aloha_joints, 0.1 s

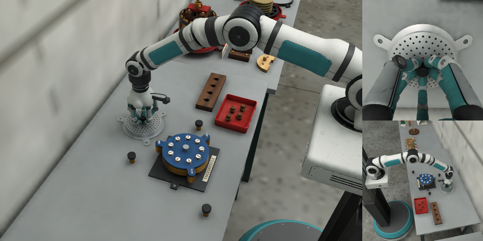R joints 1 72 57 0 51 -42, 750 -18 38, 0 0 -100, 76 65 0, 21, tips 0 -18 147, 18 -6 147, 11 15 147, -11 15 147, -17 -5 147. Torso joints 833. Base. Camera 230 870 1010, 27 -67 -69, -92 -39 2
[0.026, 1.255, 0.989, -0.002, 0.896, -0.734, 0.13, 0.000, -0.018, 0.147, 0.018, -0.006, 0.147, 0.011, 0.015, 0.147, -0.011, 0.015, 0.147, -0.017, -0.005, 0.147, 0.833, 0.000, 0.000, 0.000]

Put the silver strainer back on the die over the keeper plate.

[0.026, 1.254, 0.991, -0.002, 0.894, -0.734, 0.03, 0.000, -0.014, 0.145, 0.011, -0.004, 0.143, 0.007, 0.010, 0.143, -0.006, 0.009, 0.143, -0.010, -0.003, 0.143, 0.833, 0.000, 0.000, 0.000]
